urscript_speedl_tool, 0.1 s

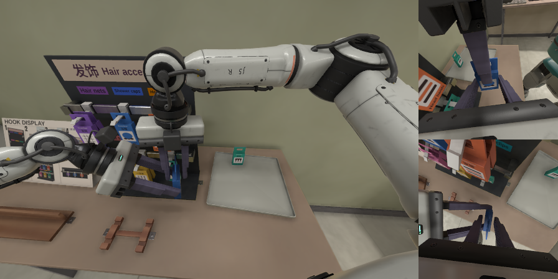R -90 309 244, -8 100 -2, 98 8 20, 33. L -100 342 241, 75 65 15, 20 0 -98, 57. Base. Head -18 38. Camera 578, 0 62 79, 100 0 0

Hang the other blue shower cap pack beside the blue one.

speedl(in_tool([0.006, 0.013, -0.178, 0.00, 0.00, 0.00]), a=5) # right
rq_move(189) # right
speedl(in_tool([0.000, 0.000, 0.000, 0.00, 0.00, 0.00]), a=5) # left
rq_move(150) # left
set_base([0.000, 0.000, 0.00])
set_head([0.00, 0.00])
